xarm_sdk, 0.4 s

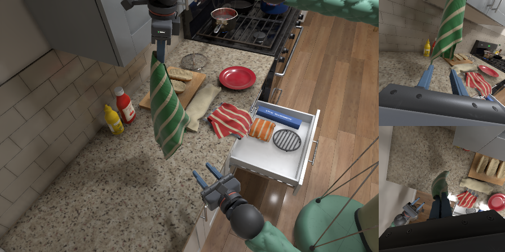R 952 -56 974, 20 3 -98, 13 -99 0, 2. L 840 127 669, 60 -79 -14, -79 -61 0, 40. Base. Camera 796 518 1366, 11 -64 -76, -99 -7 -8
right.set_servo_cartesian([951.8, -56.1, 973.7, 180.0, -11.5, 7.3])
right.set_gripper_position(15)
left.set_servo_cartesian([840.4, 126.7, 669.4, 179.4, -82.1, -52.0])
left.set_gripper_position(312)
base.move(0.0, 0.0, 0.0)

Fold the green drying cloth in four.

right.set_servo_cartesian([951.8, -56.2, 973.8, 180.0, -11.5, 7.2])
right.set_gripper_position(0)
left.set_servo_cartesian([840.5, 126.6, 669.3, 179.4, -82.1, -52.0])
base.move(0.1, 0.0, 0.0)
